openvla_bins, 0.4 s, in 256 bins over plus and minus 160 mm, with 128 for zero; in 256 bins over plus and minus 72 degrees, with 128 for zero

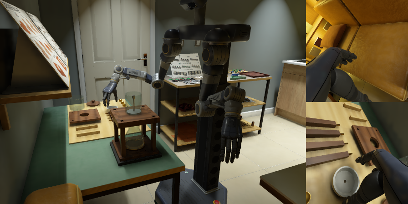R -290 3 1514, -1 95 32, -47 28 -84, 96, tips 15 -9 124, 24 100 126, 7 103 125, -10 40 66, -21 39 60. L 288 198 868, 0 95 31, 32 -30 90, 96, tips 15 12 123, 21 -106 124, 4 -106 125, -13 -107 122, -28 -104 102. Base. Camera 547, 0 -95 -32

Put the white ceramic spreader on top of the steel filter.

128 128 127 128 128 128 254 128 128 128 128 128 128 128 128 128 128 128 128 128 128 128 128 128 128 128 128 128 255 128 128 128 128 128 128 128 128 128 128 128 128 128 128 128 128 128 128
